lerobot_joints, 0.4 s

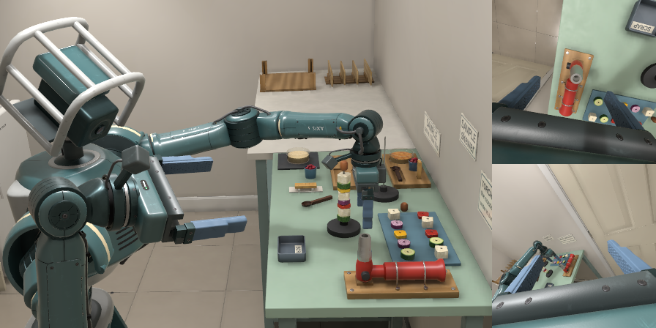R joints 48 65 32 113 -81 91 26, 361 -384 1406, 85 49 -17, 42 -84 -34, 110. L joints 99 15 -94 42 -81 95 -154, 625 171 1089, 0 -3 -100, 1 100 -3, 110. Torso joints 439. Base. Camera 455 -1131 1754, -7 92 -38, 100 5 -6
{"right_j1.pos": 47.5, "right_j2.pos": 64.9, "right_j3.pos": 31.7, "right_j4.pos": 113.1, "right_j5.pos": -81.1, "right_j6.pos": 91.4, "right_j7.pos": 25.5, "right_grip.pos": 100, "left_j1.pos": 99.5, "left_j2.pos": 15.4, "left_j3.pos": -93.7, "left_j4.pos": 41.8, "left_j5.pos": -81.5, "left_j6.pos": 95.5, "left_j7.pos": -154.1, "left_grip.pos": 100, "t1.pos": 439.4, "forward.pos": 0.0, "left.pos": 0.0, "turn_left.pos": 0.0}

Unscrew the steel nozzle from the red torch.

{"right_j1.pos": 47.5, "right_j2.pos": 64.9, "right_j3.pos": 31.7, "right_j4.pos": 113.1, "right_j5.pos": -81.1, "right_j6.pos": 91.5, "right_j7.pos": 25.5, "right_grip.pos": 100, "left_j1.pos": 99.7, "left_j2.pos": 15.4, "left_j3.pos": -94.2, "left_j4.pos": 42.0, "left_j5.pos": -82.4, "left_j6.pos": 95.4, "left_j7.pos": -155.0, "left_grip.pos": 100, "t1.pos": 439.4, "forward.pos": 0.0, "left.pos": 0.2, "turn_left.pos": 0.0}
